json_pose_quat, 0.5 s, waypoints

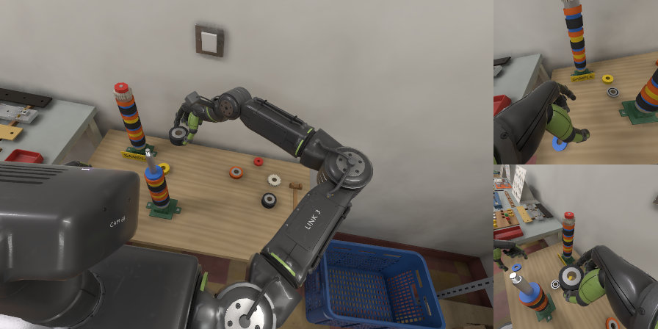R 488 9 308, -29 41 -87, 81 59 1, 34, tips 15 12 124, 15 77 125, 6 45 63, -10 42 56, -22 42 51. L 363 266 137, 9 -43 -90, -98 -22 1, 47, tips 15 -4 124, 15 -89 125, 7 -43 74, -10 -40 66, -21 -39 59. Base. Camera -17 -174 868, 61 -3 -79, 11 -99 13
{"right": {"position": [0.488, 0.009, 0.308], "rotation": [0.228, -0.439, -0.861, -0.120], "gripper": 0.034, "thumb": [0.015, 0.012, 0.124], "index": [0.015, 0.077, 0.125], "middle": [0.006, 0.045, 0.063], "ring": [-0.010, 0.042, 0.056], "little": [-0.022, 0.042, 0.051]}, "left": {"position": [0.363, 0.266, 0.137], "rotation": [0.143, 0.761, -0.609, 0.171], "gripper": 0.047, "thumb": [0.015, -0.004, 0.124], "index": [0.015, -0.089, 0.125], "middle": [0.007, -0.043, 0.074], "ring": [-0.010, -0.040, 0.066], "little": [-0.021, -0.039, 0.059]}, "base": [0.000, 0.000, 0.000]}

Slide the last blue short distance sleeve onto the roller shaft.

{"right": {"position": [0.390, 0.060, 0.366], "rotation": [0.241, -0.370, -0.891, -0.102], "gripper": 0.018, "thumb": [0.016, 0.027, 0.122], "index": [0.016, 0.062, 0.122], "little": [-0.021, 0.041, 0.052]}, "left": {"position": [0.331, 0.350, 0.049], "rotation": [0.102, 0.847, -0.493, 0.170], "thumb": [0.015, -0.005, 0.124], "middle": [0.007, -0.043, 0.073]}}
